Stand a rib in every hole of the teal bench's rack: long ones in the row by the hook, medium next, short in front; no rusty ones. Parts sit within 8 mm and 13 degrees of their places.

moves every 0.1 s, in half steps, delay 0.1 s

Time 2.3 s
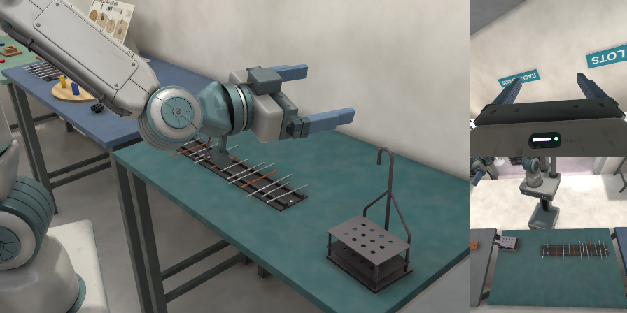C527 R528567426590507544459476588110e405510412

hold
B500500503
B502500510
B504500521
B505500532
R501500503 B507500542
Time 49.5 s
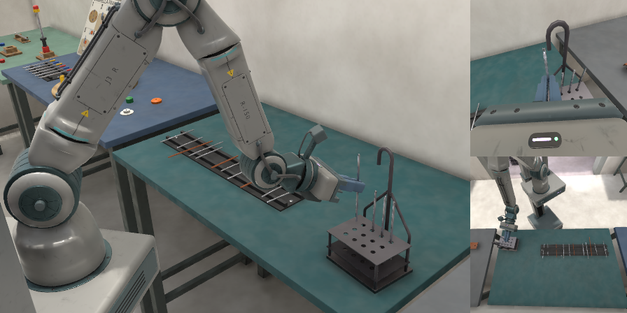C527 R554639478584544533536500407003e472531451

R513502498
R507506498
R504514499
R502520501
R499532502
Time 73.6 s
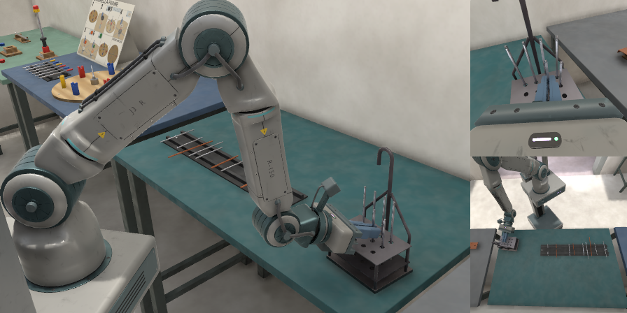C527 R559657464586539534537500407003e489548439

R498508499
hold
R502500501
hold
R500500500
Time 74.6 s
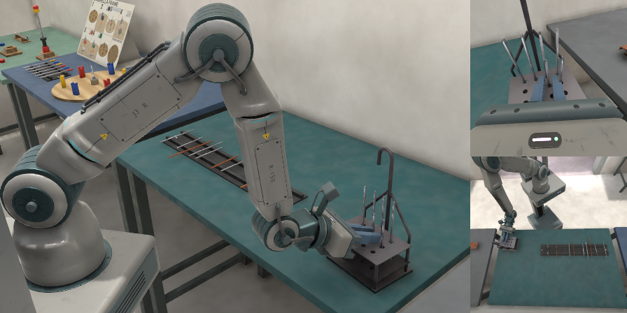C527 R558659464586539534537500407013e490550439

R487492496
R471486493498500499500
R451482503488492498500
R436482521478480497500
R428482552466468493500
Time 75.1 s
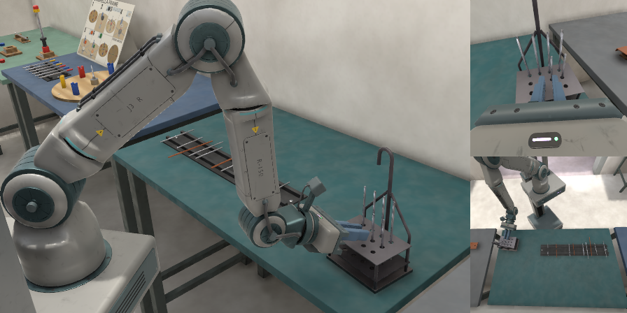C527 R550656464584540535541494409013e487546440

R428486579458460493500
R430490597455454490500
R434492600456452488500
R437494602458450488500
R441496603460450487500e459476550
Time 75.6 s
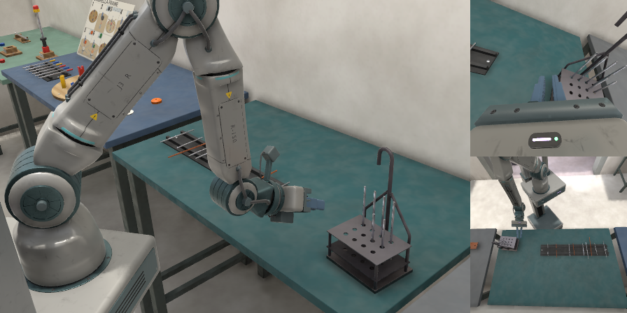C527 R531653487571550549570459441013e477537455

R443498603463448486500
R443500603465446486500
R444500606465446484500
R444500606468446483500
R445502604468446481500
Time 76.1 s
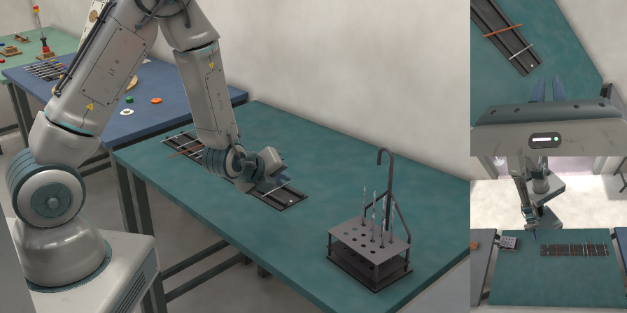C527 R516653515551561561577436499013e466532469

R446504602468448481500
R445504604469448479500
R445504604470448477500
R445508604468450475500
R445508604469452473500
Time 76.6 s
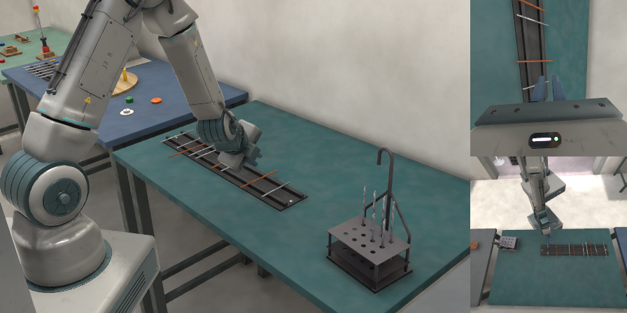C527 R501654544533571562550431552013e455531482

R444508602469452473500
R443510597468454470500
R444514595466456468500
R439514596466456468500
R439514591464456469500
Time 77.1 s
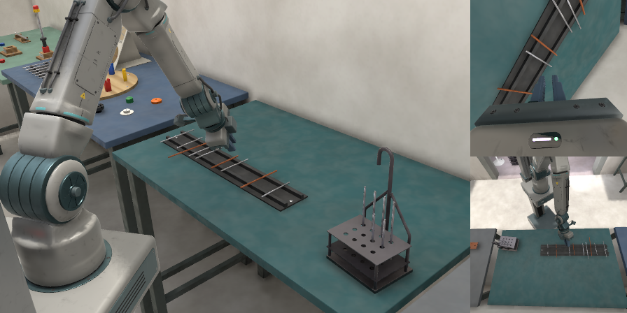C527 R485657571528581552501446584013e440536499

R440516588463456471500
R437522583463454473500
R437526578462454475500
R441524565465458478500
R447524548470464484500
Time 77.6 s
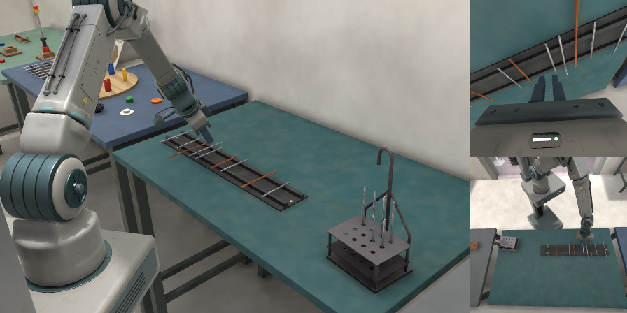C527 R468663594532588534453483587013e432547513

R458520531478472491500
R473514518485482495500
R487506508492492498500
hold
R500500500
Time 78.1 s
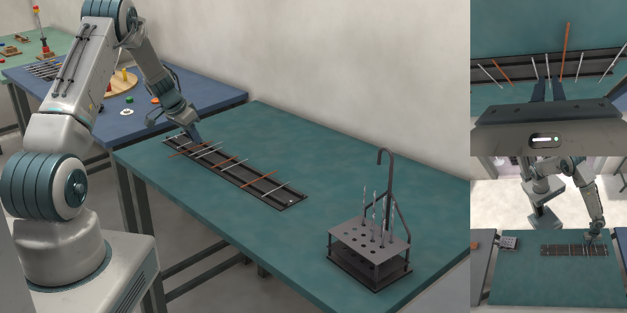C527 R460667600532591526437500578013e432556519

hold
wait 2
R507518504
R515536511
R517544512
R512538508
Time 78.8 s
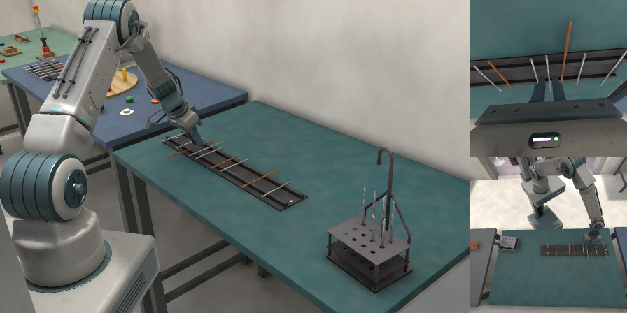C527 R461671601532591526437500578013e433559520

R505526504
R501518503
R501508503
R500504500
hold
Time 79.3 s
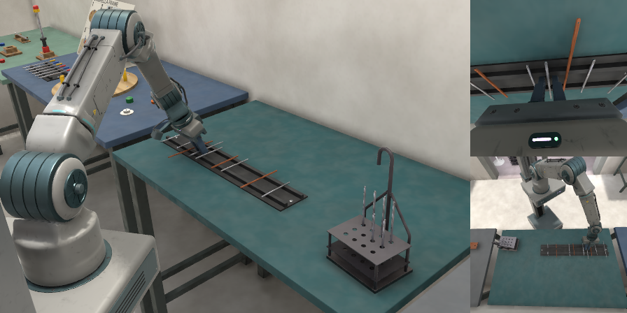C527 R463677603532591526437500578013e434564523

hold
R500500500500500500487
hold
hold
hold
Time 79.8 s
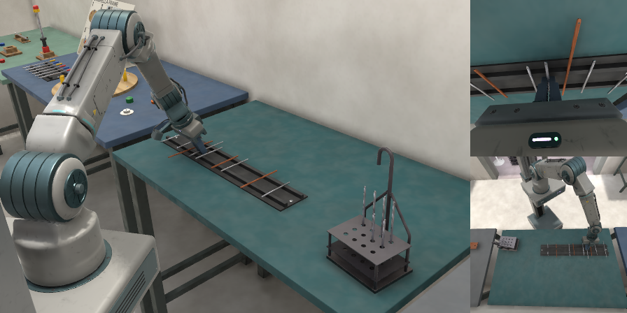C527 R463678602532591526437500578003e434564523

R500498500
R500486500
R498472499
R494454494
R490446491e488458479
R492462493
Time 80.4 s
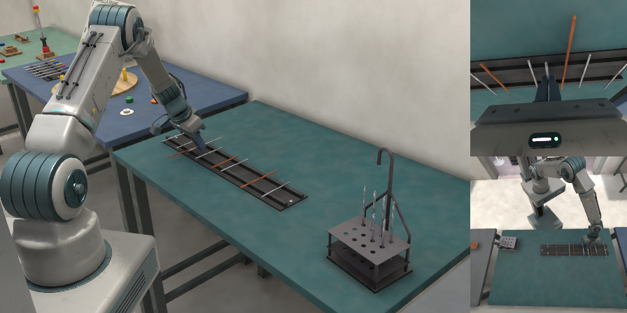C527 R463672602532591526437500578003e434560521

hold
hold
hold
R513492492506508502500
R527484482513516504500
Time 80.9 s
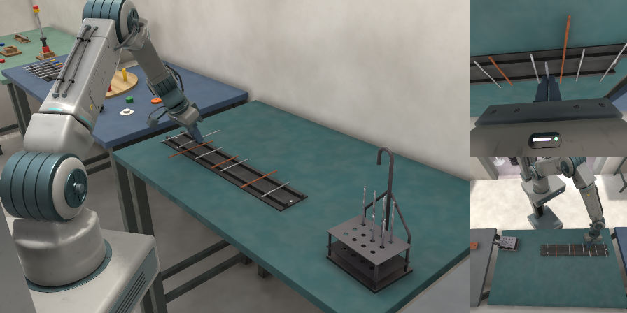C527 R461667601532591526437500578003e433557519

R543474464522528509500
R557468449530538512500
R562466434534544518500
R563466422537548521500
R564468414537548523500
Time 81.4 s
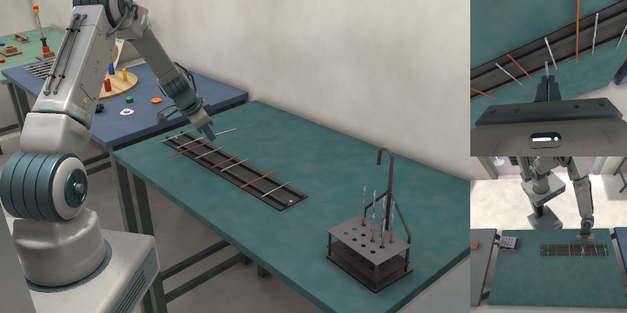C527 R473660590533587537463476590003e432546512

R561470410536548524500
R560472408536548526500
R556474405536548526500
R555474402536548526500
R555476402535548528500
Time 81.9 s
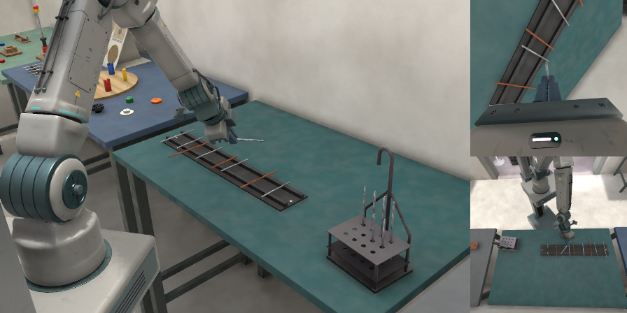C527 R490652566534579551514442581003e436534498

R556478400533548528500
R554480400534548526500
R552480399534550524500e542482436
R552480399534552524500e537484438
R552482399535552522500e531488445
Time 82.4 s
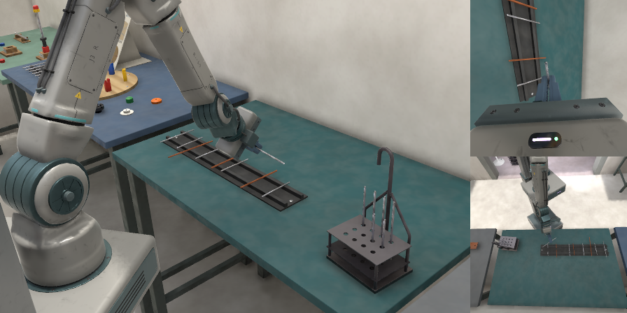C527 R505646538541570558559431541003e448527480

R551486401536552520500e527492450
R551486401536552520500
R554486400536554518500
R554486400539554517500
R555488402539554517500
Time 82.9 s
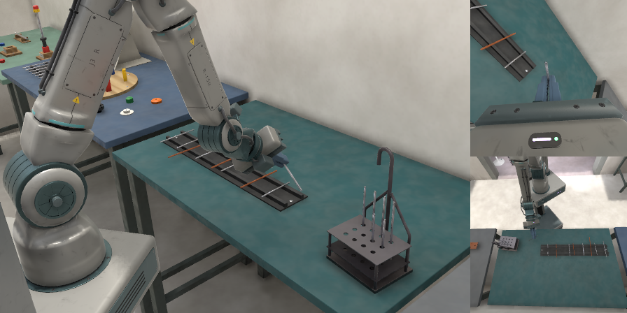C527 R519641511558560556579441482003e455524466

R557492403541552516500
R558494405542552514500
R560496408544552512500
R562498413545550510500
R562502426541544509500
